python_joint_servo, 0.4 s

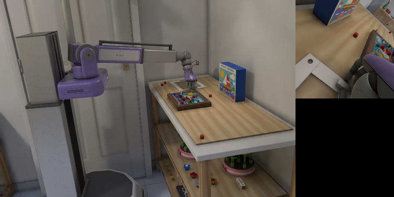R joints -30 79 235 -28 -90 112, 694 266 8, -2 12 -99, 19 -97 -12, 8, tips 18 28 104, 18 67 105, 6 36 87, -9 31 78, -19 32 71. Torso joints 653. Base. Camera 384 -1516 582, 0 95 -33, 100 -3 -8
arm.servo_j([-0.515, 1.386, 0.235, -0.496, -1.565, 1.947])
arm.gripper.move(0.008)
arm.move_thumb(0.018, 0.028, 0.104)
arm.move_index(0.018, 0.067, 0.105)
arm.move_middle(0.006, 0.036, 0.087)
arm.move_ring(-0.009, 0.031, 0.078)
arm.move_little(-0.019, 0.032, 0.071)
torso.move(0.653)
base.move(0.000, 0.000, 0.000)

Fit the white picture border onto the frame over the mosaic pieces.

arm.servo_j([-0.515, 1.385, 0.236, -0.494, -1.564, 1.946])
arm.gripper.move(0.003)
arm.move_thumb(0.018, 0.031, 0.104)
arm.move_index(0.019, 0.061, 0.104)
arm.move_middle(0.006, 0.036, 0.086)
arm.move_ring(-0.009, 0.031, 0.077)
arm.move_little(-0.018, 0.032, 0.070)
